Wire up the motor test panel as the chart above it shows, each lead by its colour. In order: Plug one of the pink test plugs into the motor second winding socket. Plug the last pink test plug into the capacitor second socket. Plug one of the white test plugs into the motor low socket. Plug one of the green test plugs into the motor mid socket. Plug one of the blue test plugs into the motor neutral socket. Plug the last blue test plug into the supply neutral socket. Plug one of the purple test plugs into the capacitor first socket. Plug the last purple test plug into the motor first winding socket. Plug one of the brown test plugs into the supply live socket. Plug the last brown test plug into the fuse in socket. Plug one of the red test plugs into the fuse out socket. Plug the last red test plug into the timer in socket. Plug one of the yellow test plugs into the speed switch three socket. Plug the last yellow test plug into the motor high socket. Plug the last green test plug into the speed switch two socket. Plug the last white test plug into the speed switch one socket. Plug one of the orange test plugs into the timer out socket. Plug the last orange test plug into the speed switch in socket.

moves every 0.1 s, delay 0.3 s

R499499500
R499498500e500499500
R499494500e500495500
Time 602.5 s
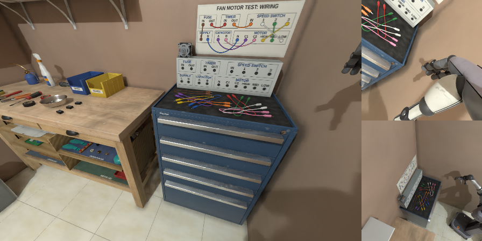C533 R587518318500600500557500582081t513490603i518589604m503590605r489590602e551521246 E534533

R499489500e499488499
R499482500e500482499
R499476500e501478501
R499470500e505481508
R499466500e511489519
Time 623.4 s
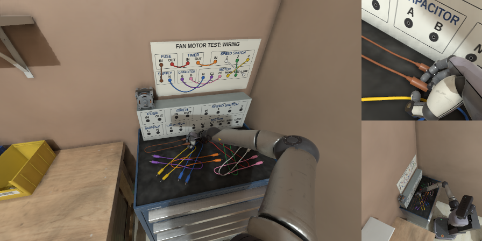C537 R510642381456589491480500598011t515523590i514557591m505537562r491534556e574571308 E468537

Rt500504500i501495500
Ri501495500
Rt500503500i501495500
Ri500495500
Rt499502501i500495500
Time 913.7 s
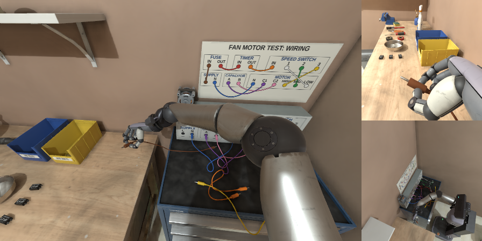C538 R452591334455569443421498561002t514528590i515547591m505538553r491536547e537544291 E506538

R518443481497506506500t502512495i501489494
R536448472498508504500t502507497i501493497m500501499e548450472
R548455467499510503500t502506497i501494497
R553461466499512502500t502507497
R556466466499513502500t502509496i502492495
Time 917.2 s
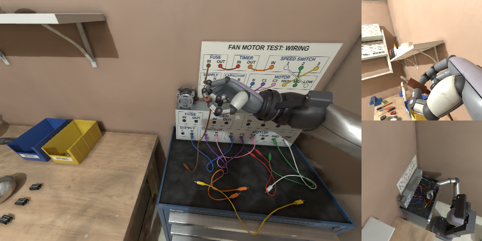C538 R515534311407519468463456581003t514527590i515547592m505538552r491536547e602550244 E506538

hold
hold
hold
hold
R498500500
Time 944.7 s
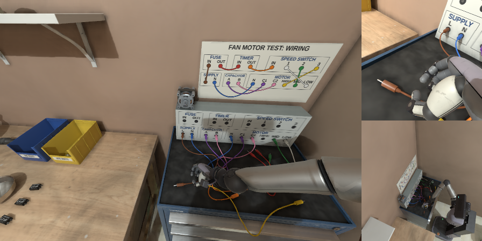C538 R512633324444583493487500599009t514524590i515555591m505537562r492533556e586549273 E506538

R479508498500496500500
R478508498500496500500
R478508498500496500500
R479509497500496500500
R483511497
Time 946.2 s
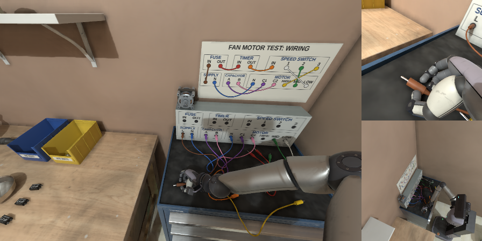C538 R500642323445583489480500598009t514524590i515555591m505537562r492533555e580557283 E506538

Ri500496500
Rt500503500i501496500
Rt500498500i501496500
Ri500499500
Rt500504498i500495497m500500499r500500499
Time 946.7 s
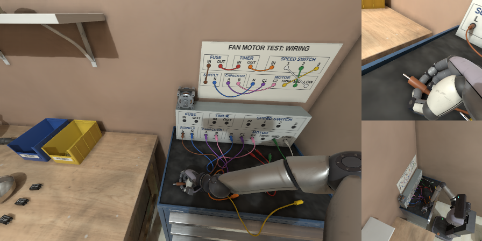C538 R500642323445583489480500598004t515527590i515551591m505537562r492533555e580557283 E506538

Rt501511496i502491495m500500497r500500497
R499500499t501514494i502488493
R499497499t501513494m500500497
R499493499i500488494m500500497r500500498
R499488499t502508496i498492496r500500498
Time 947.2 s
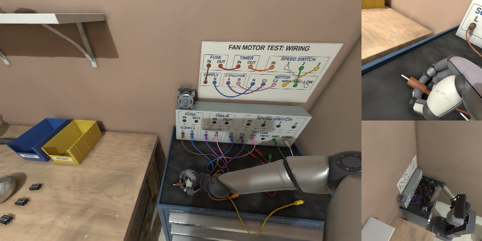C538 R500642323445583489480500598001t515528590i518548591m505537560r492534553e580557283 E506538

R499483499t502505498i498495498m500500497r500500498
R499478500r500500498
R499476500i500494497m500500498r500500498
R499481500m500500498r500501498
hold
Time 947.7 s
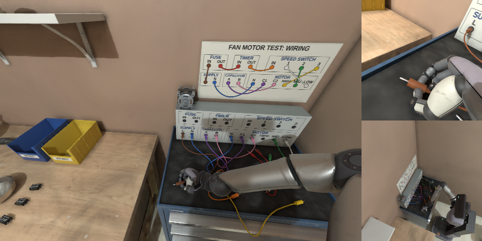C538 R500639323445582489480500598002t514528590i516548592m505537556r492534551e580555282 E506538

hold
Rm500501498r500501499
hold
hold
R497493499499508500500e496493499
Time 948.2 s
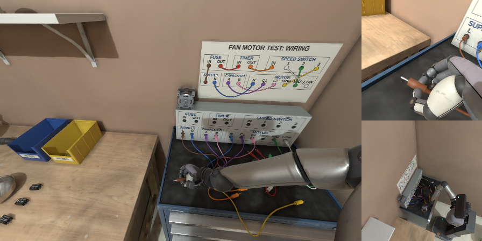C538 R500633323445583488480500598002t514528590i515548592m505538553r492535548e579548280 E506538

R495487498497515499500r500501499e487482498
R494482497495521499500
R493481497494523499500
R494481498494524499500
R494480499494524500500
R494480500494524500500t500506498
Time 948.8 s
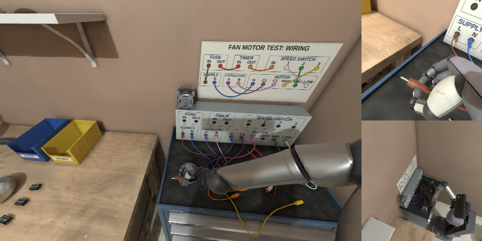C538 R499628323443582496500505600002t514528590i515548592m505538552r492536547e574541279 E506538

R493479499494524501500
R493478500494524501500
R493477501494524502500t501507497
R493476502495524502500t501506498e472477484
R493475503495524502500t502508497i502493496
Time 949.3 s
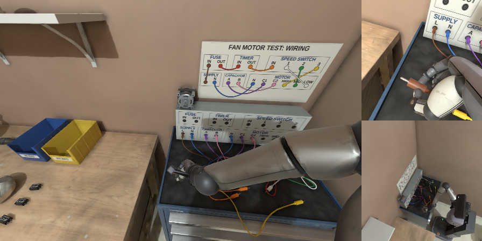C538 R497621323443582507531513594002t513528590i515548592m505538552r492536547e564531276 E506538

R492473505495524503500t502509496i502491495
R492471508494524503500t502510495i502490494
R492471511494524504500t502511494i501489493
R494471514494523505500t502512494i501488493
R496475516494523506500t502513494
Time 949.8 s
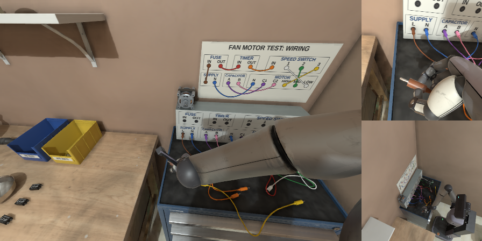C538 R494609326446581522563523574002t513529590i517548592m505538552r492536547e551520268 E506538

R499480518494523507500t503513494i501488493
R501486520495522508500
R503490522495522509500
R505495524496522510500
R506498525496522511500
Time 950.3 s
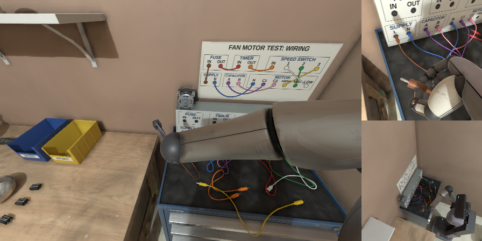C538 R493599333448579533581534547001t513529590i515547591m505538552r492536547e548520268 E506538

R508502528497521511500
R509505531497521512500
R511510536498521513500
R512514541498520513500
R513518546498519513500
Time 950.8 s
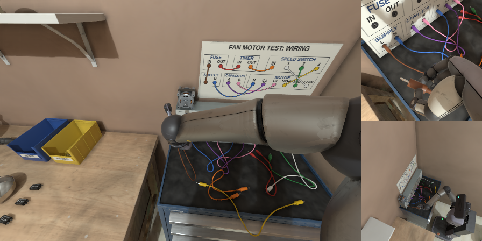C538 R495598343448573544585548521001t513529590i515547591m505538552r492536547e548523273 E506538

R513521549499516513500
R511521545500513511500
R509518537500509508500
R506511523
hold
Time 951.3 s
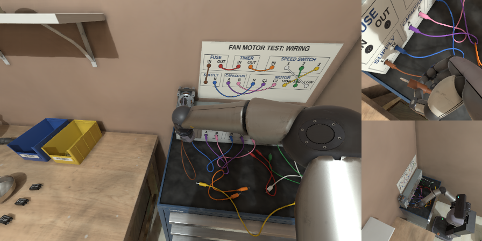C538 R501606363448564556576565496001t513529590i515547591m505538552r492536547e548536285 E506538

R500500502501501501500t503511495i502489494
Rt502507497i501493496
Rt503505498i501495497
hold
Ri501494497
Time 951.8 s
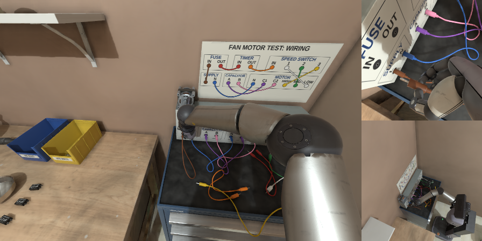C538 R503609370448562559573568492001t513529590i516547592m505538552r492536547e548540288 E506538

Rt501506497
hold
hold
R499501507499504500500
R499503515499508499500
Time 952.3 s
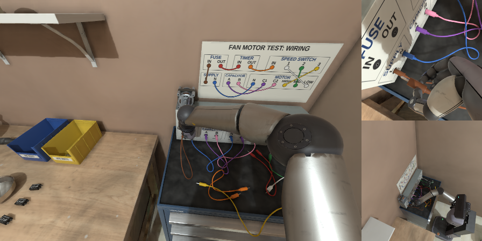C538 R503609370448562559573568492002t514528590i515548592m505538552r492536547e548540288 E506538

R498504521498512499500
R498504523498513499500
R499502519
R500501514500505500500
R500499509
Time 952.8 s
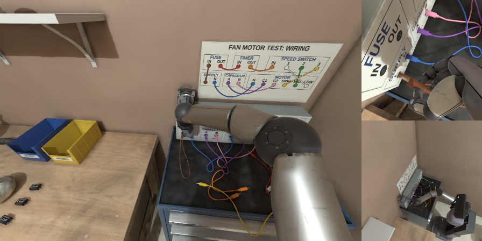C538 R503610376455564563572567483002t514528590i515548592m505538552r492536547e543545291 E506538

R500499506
R500499504
R500499503t500506498
R500498502
R499498501
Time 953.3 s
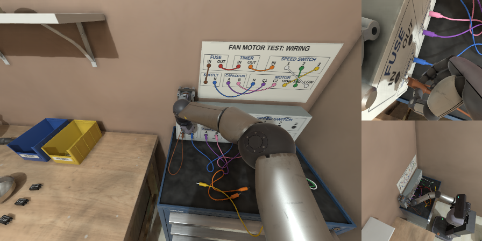C538 R503610380458564565571567480002t514528590i515548592m505538552r492536547e540549294 E506538

R499497501
R500497501
R500498502t502507497i502492496
Rt502509496i502491495
Rt502510495i502490494
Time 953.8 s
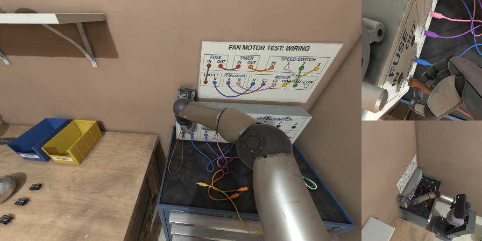C538 R503610381458564565571567480002t513528590i515548592m505538552r492536547e539550294 E506538

Rt502511495i502489494
Rt502512494i502488492
Ri503487492
hold
hold
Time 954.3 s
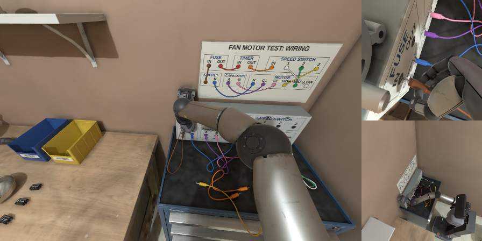C538 R503610382458564565571567480001t513529589i515548591m505538552r492536547e539550294 E506538

R499500499
R499500496
R499500493
R499499491t502509496i502491495
R499499492t501505498i501494497
hold
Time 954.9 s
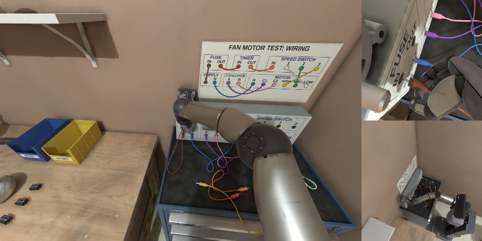C538 R503610381458564565571567480001t513529589i515548591m505538552r492536547e539550294 E506538

Ri500494497
Rt502506498
hold
hold
hold
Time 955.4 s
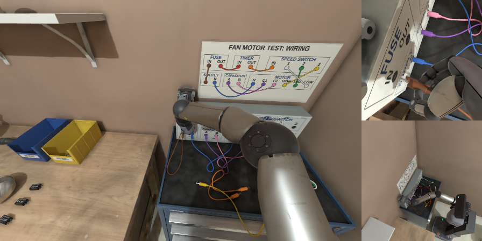C538 R503610379458564565571567480002t513528590i515548591m505538552r492536547e540548293 E506538

hold
R500498499
hold
hold
R501499498500496499500e501496498
R501499498501493499500
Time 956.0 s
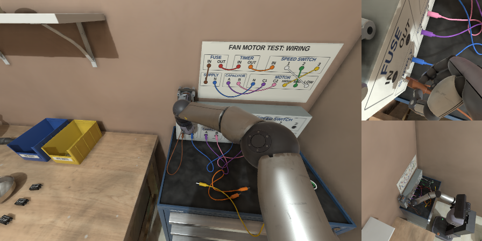C538 R503610379458564565571567480002t513528590i515548591m505538552r492536547e540548293 E506538

R501499500501493499500
R501499502
R500499504
R500499504
R499499503
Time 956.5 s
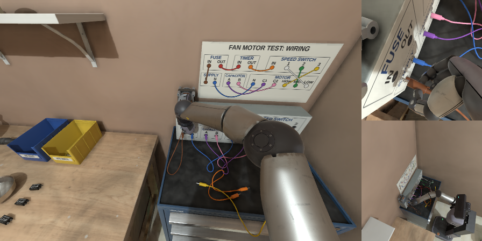C538 R504610379455564563573567485002t513528590i515548591m505538552r492536547e541547293 E506538

R499499502
R500498501
R500498501
R500497500
R500497500
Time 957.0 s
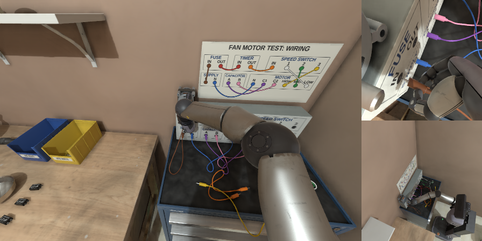C538 R504610381454563562573567485002t513528590i515548591m505538552r492536547e541549293 E506538

R500498500
R500498501
hold
hold
hold
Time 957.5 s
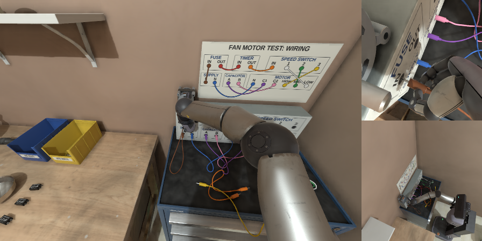C538 R504609381454564562573567485002t513528590i515548591m505538552r492536547e541549293 E506538

hold
hold
R500499500
R501499501501501499500
R501498502502502496500
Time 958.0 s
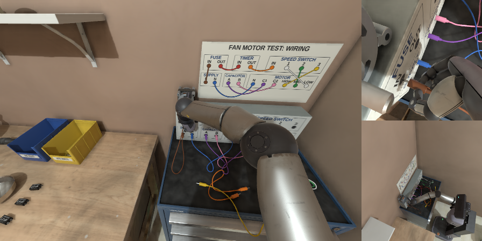C538 R504609382454564562573567485002t513528590i515548591m505538552r492536547e541549294 E506538

R500498503503502492500t501507497
R499498503503503488500t503509497i502492496
R498498503503503485500t503510496i502491495
R499498504503503483500t503511495i502489494
R499498504503503482500t503512494i501488493
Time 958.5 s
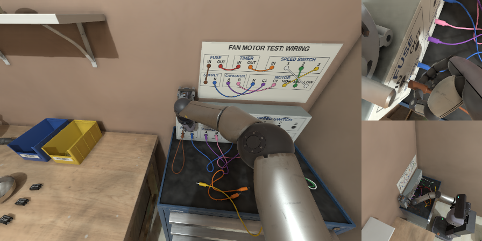C538 R505609382459565564576563485002t513528590i515548591m505538552r492536547e539549294 E506538

R499498504503503482500t504513493i502487492
R498497503503502482500
R498497503501501482500
R499498502499500484500
R500498502499500489500
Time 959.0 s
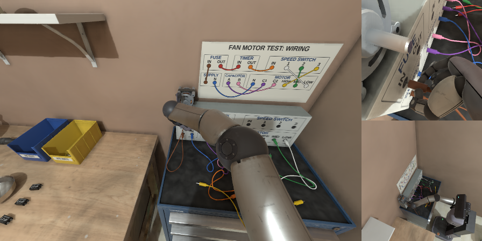C538 R505609383480570568589542483001t513529590i515548592m505538552r492536547e527552294 E506538

hold
R500498502500500497500
hold
hold
hold
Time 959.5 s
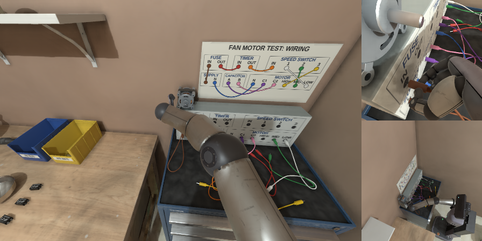C538 R505609384491573567594528483001t513529590i515548592m505538552r492536547e522556294 E506538

R500498504501500505500t504516491i504484489
R501498506501500510500t504517491i504483489
R501498507502499516500
R502498507502499519500i504483488
R502498507503500521500
R502498508503500521500
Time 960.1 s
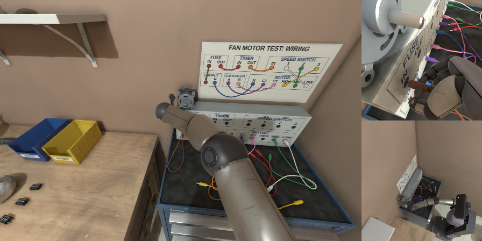C538 R505609384486573567593533483001t513529589i515548592m505538552r492536547e524555295 E506538

R501498508503500521500
R501498508502500519500
R501498508501500507500
R501498509500499493500
R500498509499499483500
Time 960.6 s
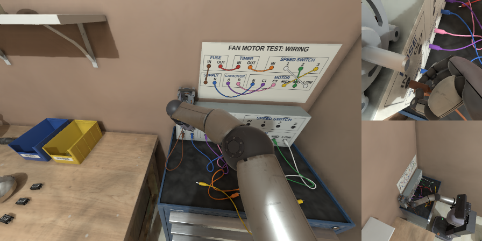C538 R505609385469564570581557484001t512530589i515548592m505538552r492536547e533551295 E506538

R499498509498499478500
R500498509498500477500
R499498509498500477500
R499498507499500484500
R500498505500500491500
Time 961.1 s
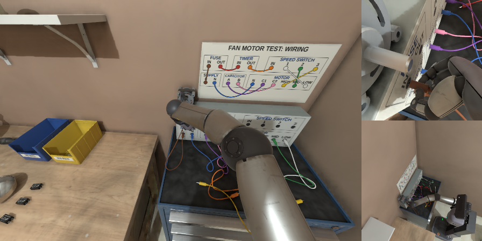C538 R505609386475568569586548484001t512530589i515549592m505538552r492536547e528555296 E506538

hold
hold
hold
hold
R500498501t505515492i504484489m500500501r500500501
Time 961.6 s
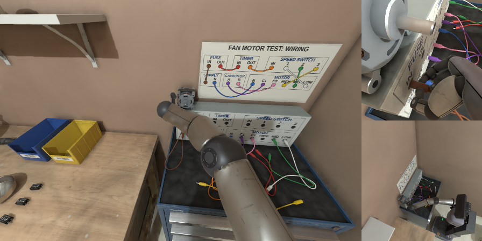C538 R505609386487573567593532483001t512530589i515549592m505538552r492536547e522559296 E506538

R499497496t504507497i502492495m500499504r500499504
R499496494t503498500i500502498m500499506r500498506
R499494493t502495501i499505500m500498507r500500506
R499489492t502494501i499505499m500498505r500499506
R498485490i499505500m500500504
